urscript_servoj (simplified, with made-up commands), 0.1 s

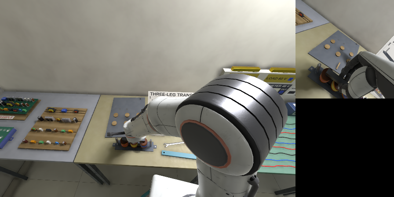R joints -52 14 136 -81 19 107, 371 341 104, -13 2 -99, 96 23 -13, 13, tips 22 47 176, 34 82 178, 9 81 178, -14 61 80, -31 59 72. Torso joints 593. Base. Camera 19 175 859, 67 15 -73, 22 -98 0
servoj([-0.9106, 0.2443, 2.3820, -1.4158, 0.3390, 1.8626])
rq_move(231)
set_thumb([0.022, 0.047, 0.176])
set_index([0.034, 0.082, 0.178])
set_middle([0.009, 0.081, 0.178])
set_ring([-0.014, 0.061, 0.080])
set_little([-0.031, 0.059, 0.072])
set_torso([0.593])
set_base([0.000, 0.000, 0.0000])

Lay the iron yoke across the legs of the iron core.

servoj([-0.9149, 0.2521, 2.3848, -1.4680, 0.3430, 1.9136])
rq_move(255)
set_thumb([0.027, 0.072, 0.168])
set_index([0.031, 0.068, 0.172])
set_middle([0.009, 0.069, 0.172])
set_ring([-0.015, 0.061, 0.079])
set_little([-0.031, 0.059, 0.073])
